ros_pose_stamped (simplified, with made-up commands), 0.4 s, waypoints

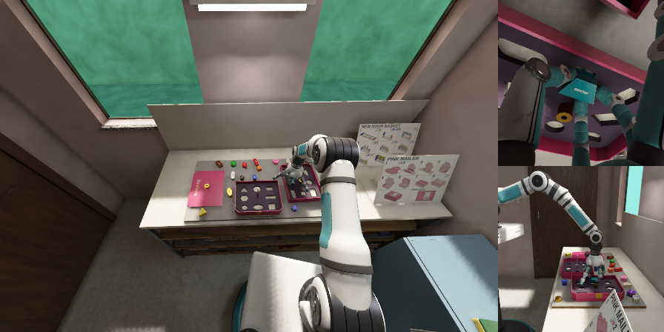R 682 60 62, 0 0 -100, 97 -24 0, 34, tips 0 -23 146, 103 -33 137, 15 21 146, -15 21 147, -108 -35 134. Base. Camera 20 203 921, 64 13 -76, 20 -98 0
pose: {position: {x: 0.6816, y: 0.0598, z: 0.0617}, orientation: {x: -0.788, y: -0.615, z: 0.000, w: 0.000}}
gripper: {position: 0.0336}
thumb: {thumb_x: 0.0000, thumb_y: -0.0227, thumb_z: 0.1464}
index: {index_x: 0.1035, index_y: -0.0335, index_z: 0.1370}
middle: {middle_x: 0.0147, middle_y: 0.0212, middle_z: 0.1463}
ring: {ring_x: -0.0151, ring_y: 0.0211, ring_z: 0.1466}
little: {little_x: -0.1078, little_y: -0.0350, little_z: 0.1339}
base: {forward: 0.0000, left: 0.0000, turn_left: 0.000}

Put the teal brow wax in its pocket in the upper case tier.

pose: {position: {x: 0.6819, y: 0.0592, z: 0.0533}, orientation: {x: -0.789, y: -0.615, z: -0.001, w: 0.000}}
gripper: {position: 0.0187}
thumb: {thumb_x: 0.0000, thumb_y: -0.0199, thumb_z: 0.1452}
index: {index_x: 0.1040, index_y: -0.0333, index_z: 0.1363}
middle: {middle_x: 0.0136, middle_y: 0.0195, middle_z: 0.1456}
ring: {ring_x: -0.0137, ring_y: 0.0197, ring_z: 0.1462}
little: {little_x: -0.1076, little_y: -0.0350, little_z: 0.1342}
